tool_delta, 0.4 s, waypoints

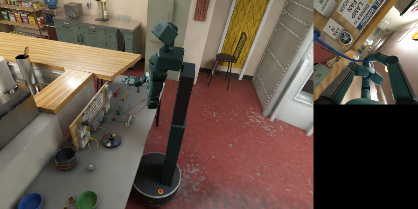R -213 919 1491, -99 14 0, -13 -98 -16, 20, tips 0 28 104, 12 7 147, -11 7 148. Base. Camera 1269, 5 61 79, 100 -8 0

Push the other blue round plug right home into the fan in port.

R478392572554492523485t500500501i487493492m513493492 B500500500
